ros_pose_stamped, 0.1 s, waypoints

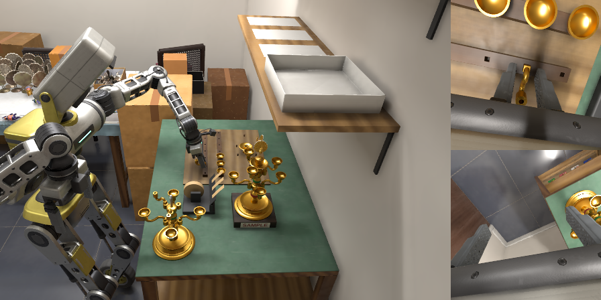R 280 -319 348, 0 0 -100, 0 100 0, 110. L 432 332 37, 28 7 -96, 26 -97 1, 28. Base. Camera 735 -818 966, -14 80 -58, 98 21 5
right_pose: {position: {x: 0.2797, y: -0.3194, z: 0.3478}, orientation: {x: 0.000, y: -1.000, z: 0.000, w: 0.000}}
right_gripper: {position: 0.1100}
left_pose: {position: {x: 0.4323, y: 0.3321, z: 0.0372}, orientation: {x: -0.981, y: -0.129, z: -0.146, w: 0.015}}
left_gripper: {position: 0.0278}
base: {forward: 0.0000, left: 0.0000, turn_left: 0.000}

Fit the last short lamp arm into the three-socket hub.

right_pose: {position: {x: 0.2790, y: -0.3202, z: 0.3480}, orientation: {x: 0.000, y: -1.000, z: 0.000, w: 0.000}}
left_pose: {position: {x: 0.4330, y: 0.3326, z: 0.0365}, orientation: {x: -0.981, y: -0.128, z: -0.145, w: 0.019}}
left_gripper: {position: 0.0000}
